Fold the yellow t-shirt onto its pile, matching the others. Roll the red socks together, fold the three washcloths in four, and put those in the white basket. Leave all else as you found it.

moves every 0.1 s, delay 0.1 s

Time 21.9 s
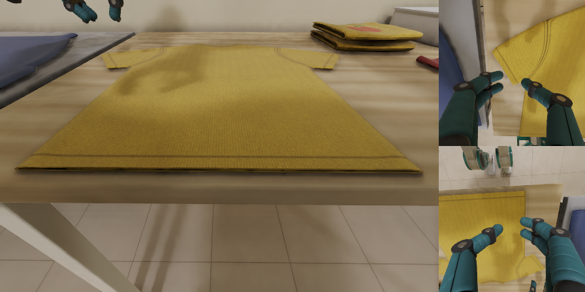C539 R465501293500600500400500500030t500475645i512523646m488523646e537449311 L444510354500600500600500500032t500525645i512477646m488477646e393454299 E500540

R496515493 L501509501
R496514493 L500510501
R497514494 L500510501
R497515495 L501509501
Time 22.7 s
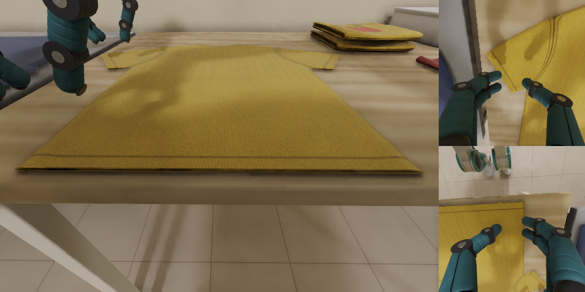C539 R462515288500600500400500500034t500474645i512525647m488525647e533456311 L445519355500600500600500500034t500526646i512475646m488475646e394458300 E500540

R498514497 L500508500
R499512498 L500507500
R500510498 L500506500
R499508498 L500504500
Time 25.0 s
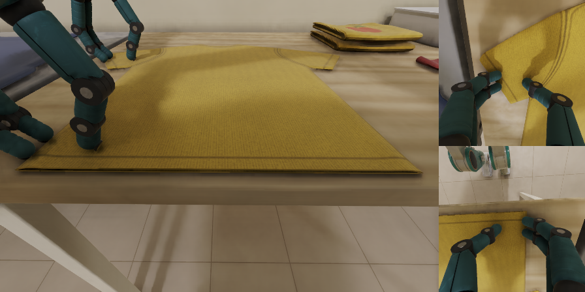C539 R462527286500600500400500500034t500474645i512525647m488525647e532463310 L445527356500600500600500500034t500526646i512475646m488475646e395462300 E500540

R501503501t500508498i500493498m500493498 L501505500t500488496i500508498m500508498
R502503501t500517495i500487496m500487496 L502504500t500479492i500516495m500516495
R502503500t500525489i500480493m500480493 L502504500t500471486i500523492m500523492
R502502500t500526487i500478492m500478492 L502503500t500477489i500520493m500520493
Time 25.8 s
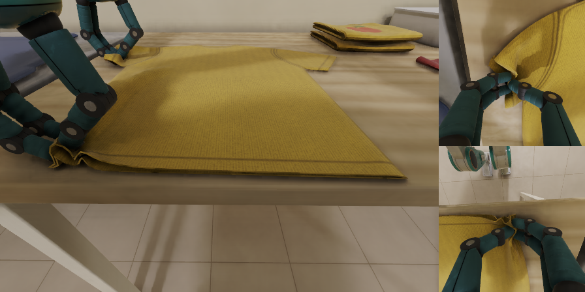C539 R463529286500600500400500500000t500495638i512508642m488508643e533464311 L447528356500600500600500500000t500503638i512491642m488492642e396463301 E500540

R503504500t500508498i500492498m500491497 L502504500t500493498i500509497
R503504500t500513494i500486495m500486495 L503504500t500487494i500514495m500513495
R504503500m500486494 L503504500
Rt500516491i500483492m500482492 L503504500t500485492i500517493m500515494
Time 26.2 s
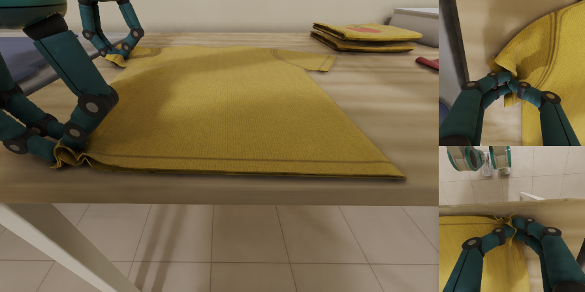C539 R463528286500600500400500500000t500496640i512508644m488509644e534464311 L447528356500600500600500500000t500503639i512491643m488492643e396463302 E500540

R504504501t500517490i500483492 L503504500t500484491i500518492m500516493
R504503501m500482492
R504503501t500517490i500482492 L502504500t500483490i500518492m500517492
L502504499
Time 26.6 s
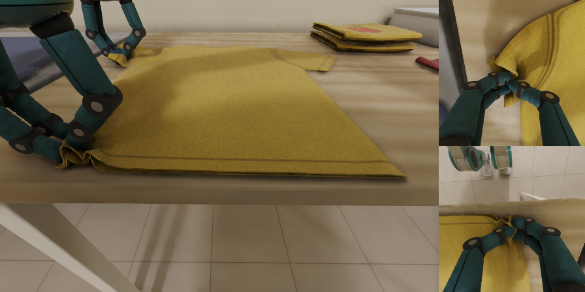C539 R465528286500600500400500500000t500496640i512508644m488508644e535464311 L448528356500600500600500500000t500502640i512491644m488493643e397463302 E500540

Rt500518489m500482491 L502504499i500519492
Ri500482491m500481491
Li500519491
L500503500m500517492
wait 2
Lt500482489
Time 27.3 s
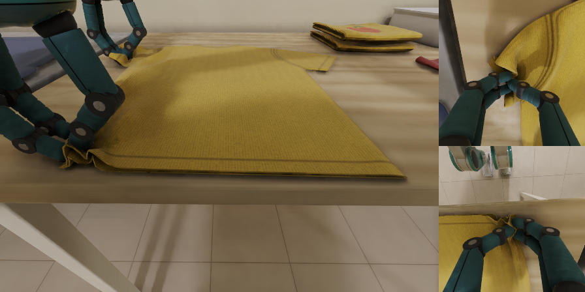C539 R465528286500600500400500500000t500496640i512507644m488508644e536464311 L449527356500600500600500500000t500502640i512492644m488493644e397463302 E500540

hold
Li500519491
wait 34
R502502500 L501502500
R502500501 L502499499
R501498501 L503495499500501500500m500517491
R500495501 L504491499
R500494500t500519489 L505489499
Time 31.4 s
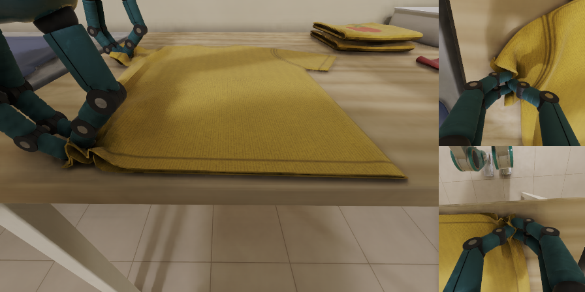C539 R465527286500600500400500500000t500495640i512507644m488507645e536464311 L450526355500600500600500499000t500502640i512492645m488494644e397463302 E500540

R501494500 L506489500i500519490
R502494500 L507490500
R502494500m500481490 L507490500
R503494500i500481490 L508490500
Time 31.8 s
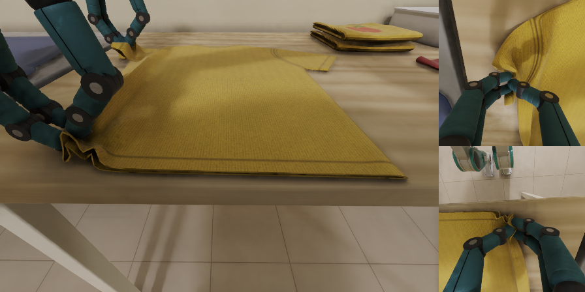C539 R466525286500600500400500500000t500496641i512507644m488508645e536462312 L452521355500600500600500500000t500502640i512492645m488494644e399461303 E500540

R504494500 L509491500
R503496500 L508493500
R502497500 L505495500
hold
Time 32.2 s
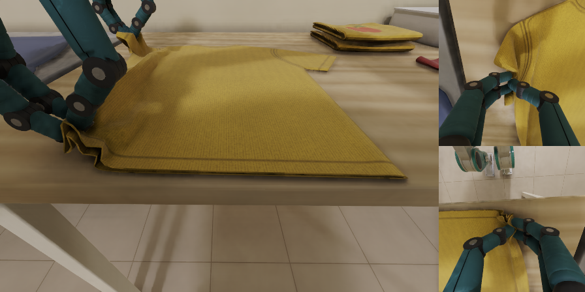C539 R467523286500600500400500500000t500496641i512507644m488508645e537461312 L456518355500600500600500499000t500502640i512492645m488494644e401459304 E500540

hold
hold
hold
hold
hold
hold
hold
hold
Lm500518491
hold
hold
Lt500481488
Li500519490
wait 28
L501499500
R501499500 L503497500
R501498499 L504495500
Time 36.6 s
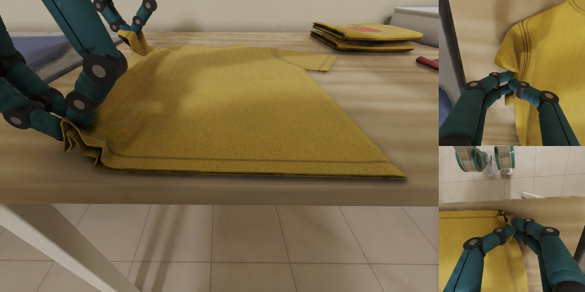C539 R467522286500600500400500500000t500496641i512507644m488508645e538461312 L456517355500600500600500499000t500503641i512492645m488494644e401459304 E500540

R501497499500500501500 L506494500500500501500
R502497500500500502500 L507492500500500502500
R503497500500500502500 L509491500500500502500
R504496499500500503500 L511490501499500503500
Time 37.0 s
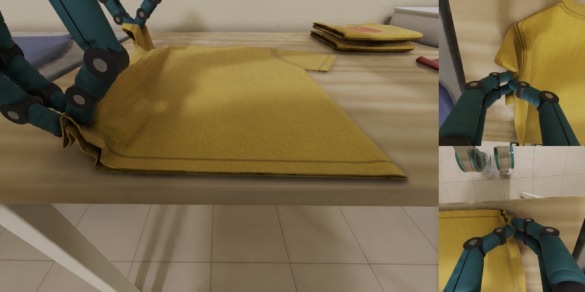C539 R468521286498600500400498500000t500496641i512507644m488508645e539461312 L459514355498600500600502499000t500503641i512492645m488494644e404457305 E500540

R504496499500500503500 L513489501499500503500
R504497499500501503500 L514490500500500503500
R504497499500501503500 L514491500500500503500
R505497499500500503500 L513493500500500503500
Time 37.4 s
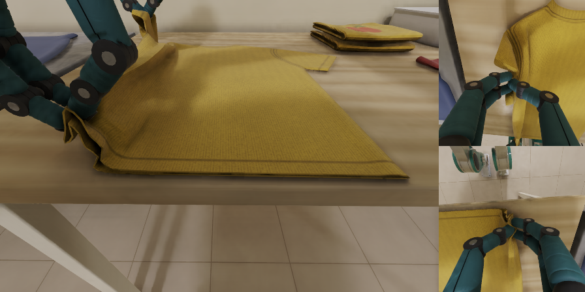C539 R470519286494600500400494501000t500496641i512507644m488508645e543460313 L465510355493600500600507499000t500503641i512492645m488494644e410455308 E500540

R505498500501499503500 L513494500500500503500
R505499500501500503500 L514497500500500503500
R505499499500500503500 L514499500500500503500
R506500500500500503500 L514501500500500503500
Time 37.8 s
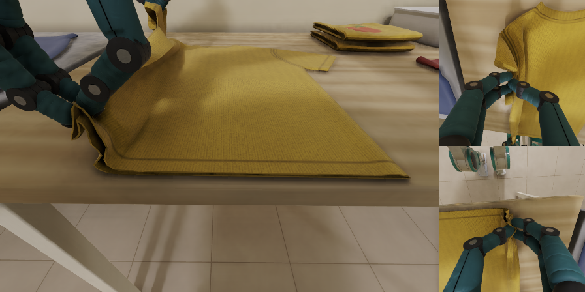C539 R472518286489599501401489501000t500496641i512507644m488508645e547461313 L471507356489599500599511499000t500503641i512492645m488494644e417453310 E500540

R507501500500500503500 L514502500500500503500
R507501500500500503500 L514504500500500503500
R507502499500500504500 L514506500500500504500
R507502500500500504500 L514508500501500504500
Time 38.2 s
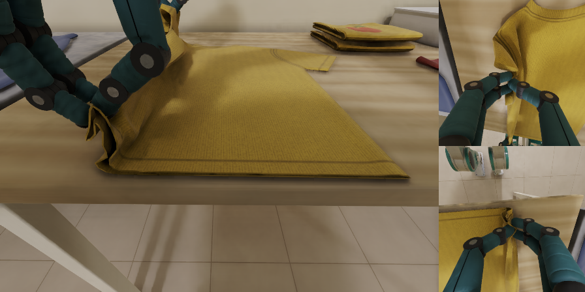C539 R475519285484599501401484500000t500496641i512507644m488508645e552462314 L477509356484599499599516499000t500503641i512492645m488494644e424453312 E500540

R507503500500500503500 L514509500501500503500
R507503500500500503500 L514509500500500503500
R507503500500500503500 L514509500500500503500
R508503500500500503500 L514510500500500503500
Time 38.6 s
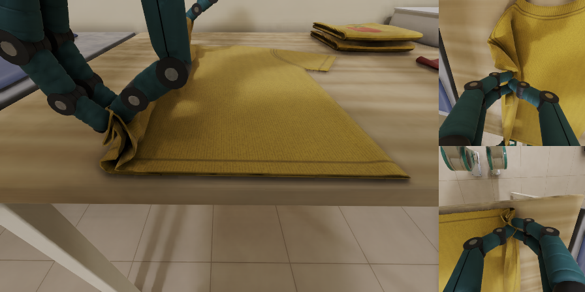C539 R478520285479598501402479501000t500496641i512507644m488508645e558464314 L483513356479598500598521500000t500503641i512492645m488494644e433455313 E500540

R507503499500500503500 L513509500500500503500
R507503500500500503500 L512509500500500503500
R507504499500500503500 L512509500500500503500
R507504500500500503500 L512509500500500503500
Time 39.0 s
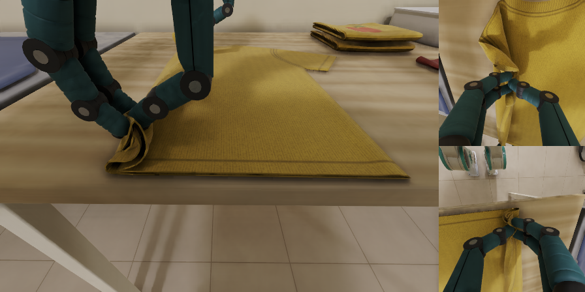C539 R481521285474597501403474501000t500496641i512507644m488508645e564466313 L488517356474597499597526500000t500503641i512492645m488494644e441457313 E500540

R507504500500500503500 L511509500501500503500
R507504500500500503500 L511509500501500503500
R506504499500500503500 L511509499500500503500
R506504500500500503500 L509508499500501503500
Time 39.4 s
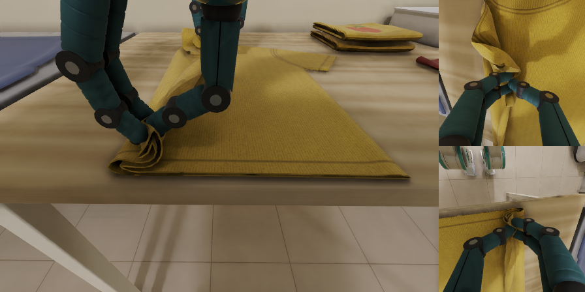C539 R484523285469595500405469501000t500496641i512507644m488508645e572470312 L494521356469595500595531500000t500503641i512492645m488494644e451460312 E500540

R505504500 L508507500
R504503500500500501500 L506506500500500501500
R503502500500500501500 L504505500500500502500
R502501500500500501500 L503504500
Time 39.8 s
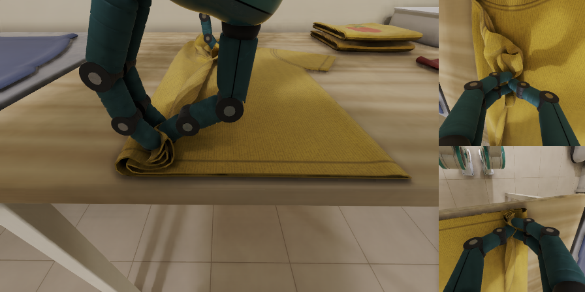C539 R486525285467594501406467501000t500496641i512507644m488508645e575471311 L496524356467594500594533499000t500503641i512493645m488494644e455461311 E500540

R501501500500500501500 L503502500
L501501500
hold
hold
Rt500516491i500484492m500484492 Lt500484490i500516492m500514493
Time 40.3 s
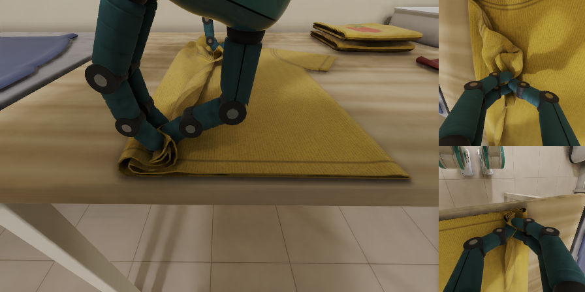C539 R486525285466594501406466501000t500496641i512507645m488508645e576471310 L497524356466594500594534499000t500503641i512493645m488494644e457461311 E500540

Rt500502498i500497497m500497497 Lt500499498i500503497m500501498
Rt500485503i500512501m500512501 Lt500517504i500488501m500486502
Rt500478505i500518502m500517502 Lt500523505i500483502m500481503
Rt500476505i500519502m500518502 Lt500525505i500481503m500480503
Rt500487502i500511501m500511501 Lt500513502i500489501m500489501
Rt500496500i500504500m500504500 Lt500504500i500496500m500496500
